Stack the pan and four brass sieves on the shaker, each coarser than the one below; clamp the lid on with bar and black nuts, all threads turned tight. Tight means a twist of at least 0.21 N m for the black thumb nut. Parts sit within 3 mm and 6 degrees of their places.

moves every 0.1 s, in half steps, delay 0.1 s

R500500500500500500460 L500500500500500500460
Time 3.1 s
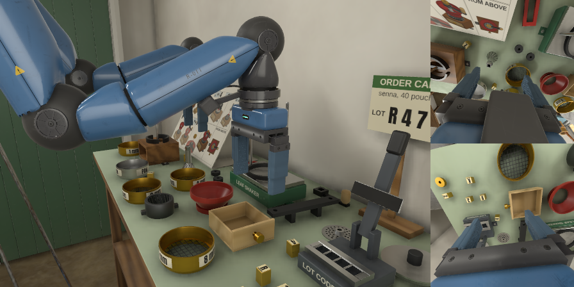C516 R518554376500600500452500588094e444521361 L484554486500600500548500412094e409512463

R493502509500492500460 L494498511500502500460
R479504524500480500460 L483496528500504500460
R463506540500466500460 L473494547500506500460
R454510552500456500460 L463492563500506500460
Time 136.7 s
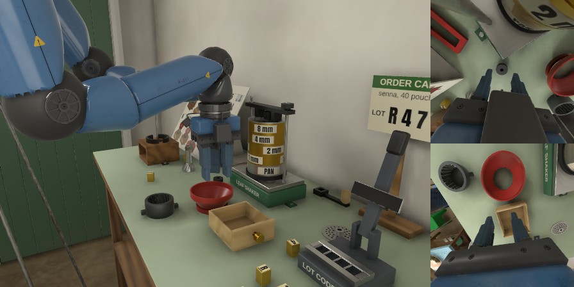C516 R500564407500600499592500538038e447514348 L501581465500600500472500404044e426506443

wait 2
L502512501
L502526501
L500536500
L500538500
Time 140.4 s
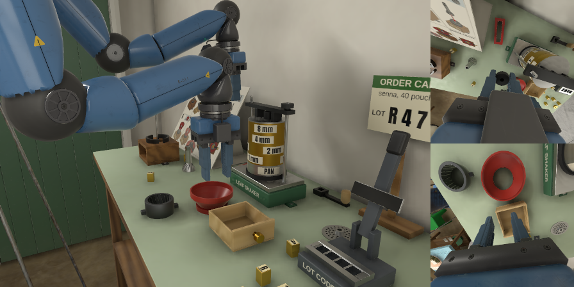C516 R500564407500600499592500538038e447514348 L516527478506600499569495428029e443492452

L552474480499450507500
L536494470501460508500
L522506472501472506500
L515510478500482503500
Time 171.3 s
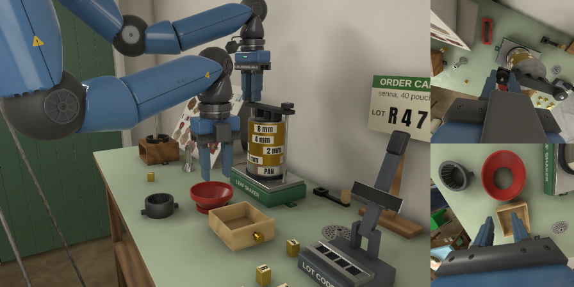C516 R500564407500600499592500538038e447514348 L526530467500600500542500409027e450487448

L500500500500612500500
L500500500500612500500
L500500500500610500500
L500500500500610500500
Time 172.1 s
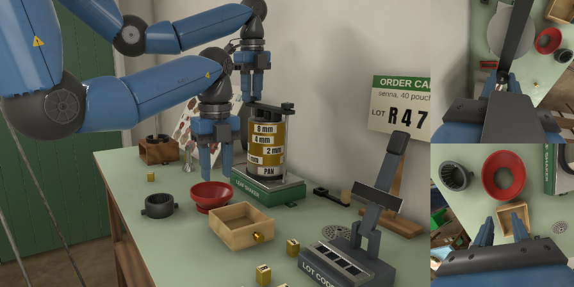C516 R500564407500600499592500538038e447514348 L526531467500600500405500467027e450487448

L498500499500610500500
L498500499500610500500
L498500499500610500500
L498500499500612500500
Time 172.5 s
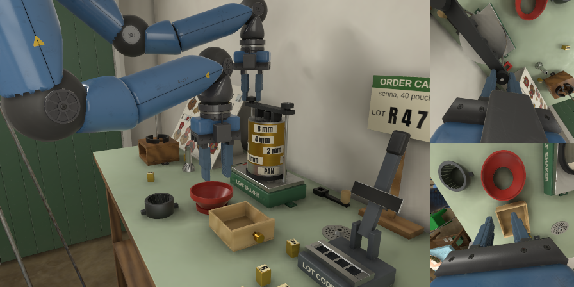C516 R500564407500600499592500538038e447514348 L526531467500600500412500548027e450487448

L498500499500612500500
L498500499500586500500
L498500499500540500500
L498500499500510500500
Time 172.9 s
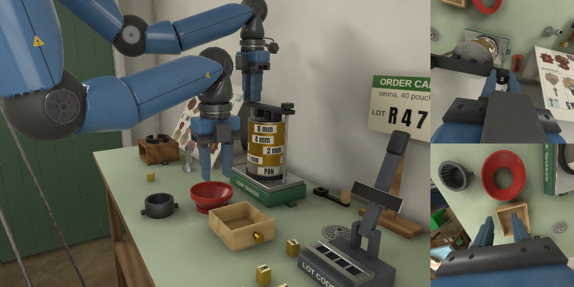C516 R500564407500600499592500538038e447514348 L526531467500600500455500589027e450487448

hold
hold
L498500499500500500511
hold
L498498499
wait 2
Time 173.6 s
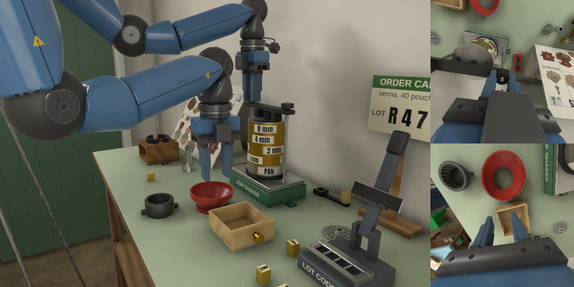C516 R500564407500600499592500538038e447514348 L526531467500600500455500589027e450487448

hold
L500498500500474500500
L500500500500430500500
L500500500500400500500
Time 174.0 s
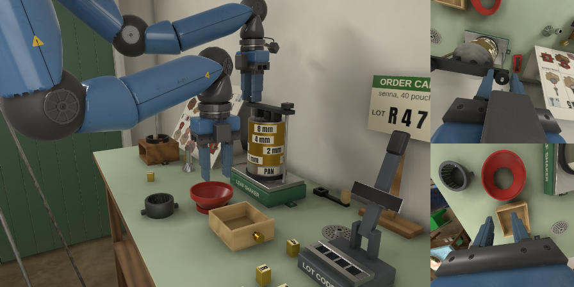C516 R500564407500600499592500538038e447514348 L526530467500600500449500586038e450487448

L500500500500392500500
L500498500500390500500
L500498500500390500500
L500498500500390500500
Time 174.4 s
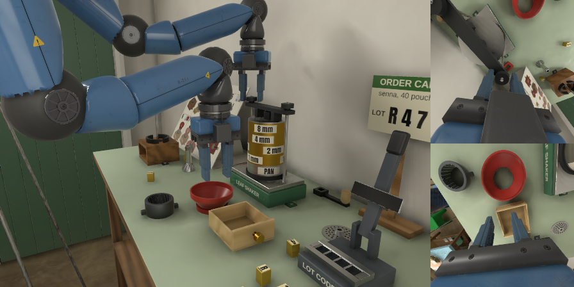C516 R500564407500600499592500538038e447514348 L526530467500600500401500514038e450487448

L500500500500390500500
L500500500500390500500
L499500502500390500500
L499500502500388500500
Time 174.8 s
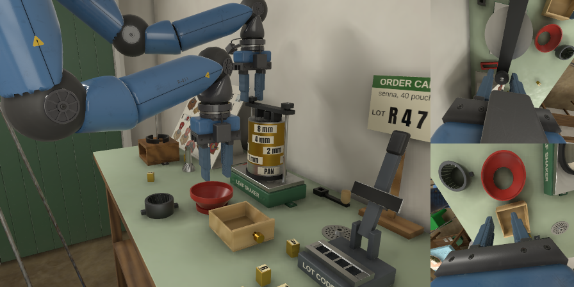C516 R500564407500600499592500538038e447514348 L526530467500600500423500436038e450487448

L498500499500390500500
L498500499500390500500
L500498500500390500500
L500498500500390500500
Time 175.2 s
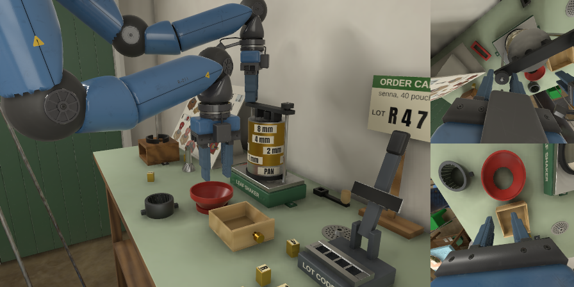C516 R500564407500600499592500538038e447514348 L526531467500600500496500400038e450488448

L500500500500390500500
L500500500500388500500
L500500500500390500500
L498498499500390500500
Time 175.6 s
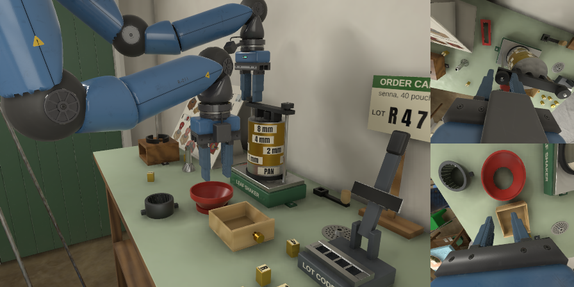C516 R500564407500600499592500538038e447514348 L526531467500600500572500430038e450487448

L498498499500390500500
L500500500500388500500
L500500500500390500500
L500498500500390500500
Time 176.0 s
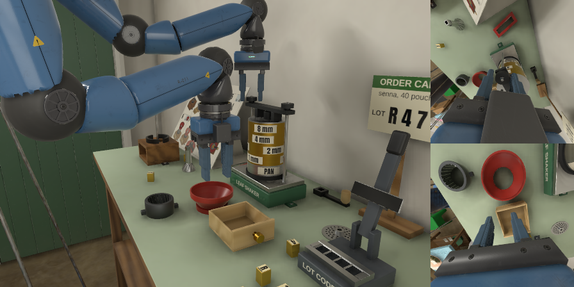C516 R500564407500600499592500538038e447514348 L526531467500600500600500506038e450487448

L500498500500390500500
L500500500500390500500
L500500500500390500500
L500498500501390498500
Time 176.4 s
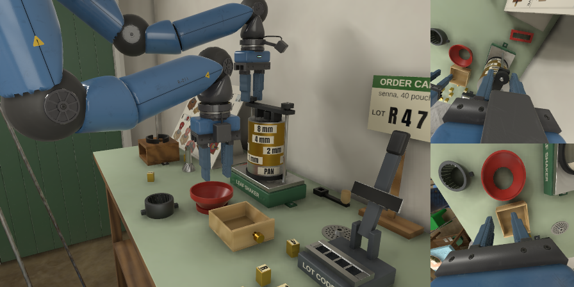C516 R500564407500600499592500538038e447514348 L526531467500600500563500578038e450487448

L500498500501388498500
L498500499500414500500
L498500499500460500500
L500500500500490500500
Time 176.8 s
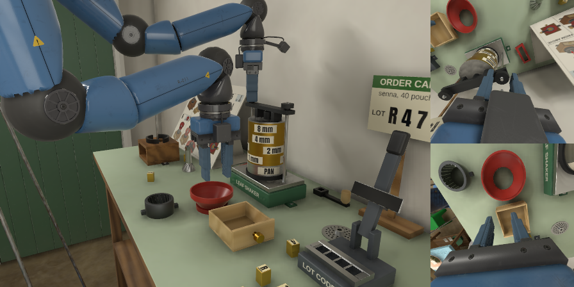C516 R500564407500600499592500538038e447514348 L526530467500600500499500600038e450487448

hold
L500500500500500500462
hold
hold
hold
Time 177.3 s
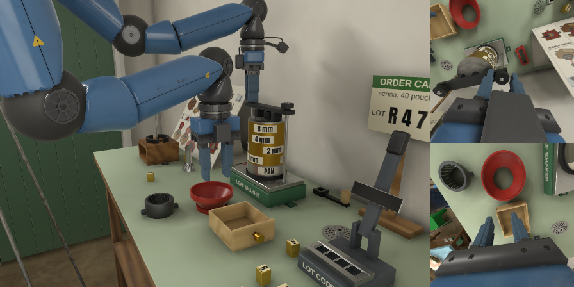C516 R500564407500600499592500538038e447514348 L526531467500600500497500600038e450487448

hold
hold
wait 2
L500498500500546500500
L500498500500594500500
